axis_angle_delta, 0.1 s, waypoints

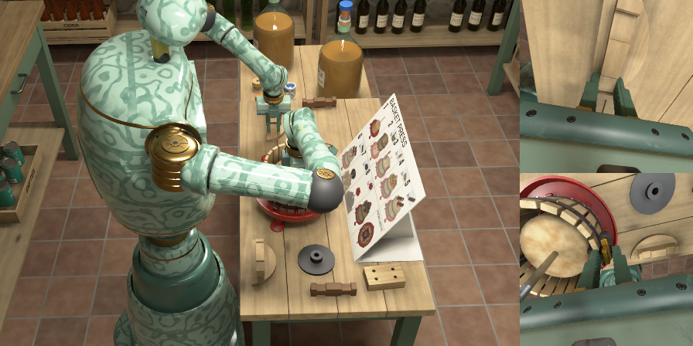R 370 -69 184, 0 1 -100, -17 -99 -1, 19. L 390 350 32, 0 0 -100, 99 -16 0, 22. Base. Camera 69 -1198 1366, 12 70 -70, 98 -18 -1

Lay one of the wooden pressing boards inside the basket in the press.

right position: 0.1 0.1 1.8; rotation: -0.35 -0.66 0.66 0.7
left position: 0.0 -0.1 1.2; rotation: 0.80 -0.12 0.59 0.7; gripper: 0.0
base: 0.0 0.0 0.0
